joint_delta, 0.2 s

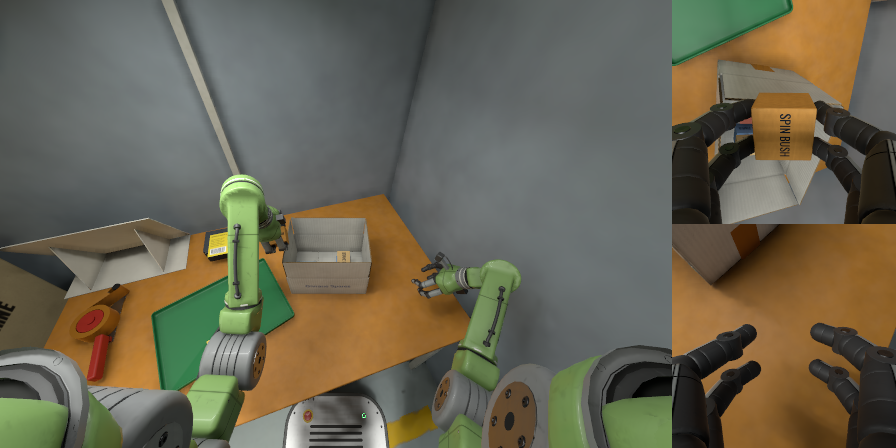R joints 34 -30 72 56 71 -111 50, 483 -300 116, 40 41 -82, 71 -71 0, 45, tips 19 -30 146, 18 31 147, -18 31 147, -18 -30 147. L joints -3 -11 66 83 65 -153 -101, 536 173 291, 38 -3 -92, 91 20 37, 44, tips 18 30 146, 18 -31 146, -18 -30 146, -18 30 146. Torso joints 751. Base. Head 0 48. Camera 112 -1 817, 67 0 -74, 0 -100 0

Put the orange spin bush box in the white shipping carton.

R501500500499501499500501i500501500m500500500r500499500 L451617538299548468546485t500489497i500517496m500517496r500484496 B500500500
